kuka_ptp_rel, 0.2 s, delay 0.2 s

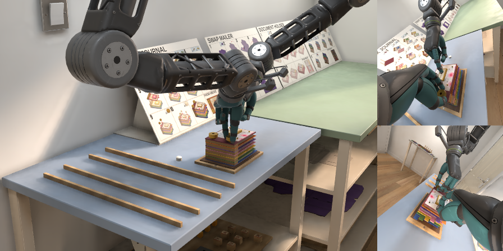R joints 16 59 -78 111 88 -34 -81, 182 -133 77, -5 15 -99, -25 95 16, 0, tips 33 78 95, 29 110 121, 5 40 64, -10 38 59. L joints -6 33 -87 117 -37 -65 64, 104 -15 91, 0 0 -100, -84 53 0, 16, tips 17 -32 124, 24 -62 125, 6 -63 125, -10 -40 60. Torso joints 648. Base. Camera -704 787 496, 74 -60 -32, -63 -78 0

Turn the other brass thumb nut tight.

L: PTP_REL {A1 13.55, A2 0.23, A3 -7.86, A4 -0.32, A5 18.92, A6 7.92, A7 -19.47}
L: GRIP(1.5)
L: SET_thumb({thumb_x -0.9, thumb_y 0.1, thumb_z 0.1})
L: SET_ring({ring_x 0.0, ring_y -0.9, ring_z -1.3})
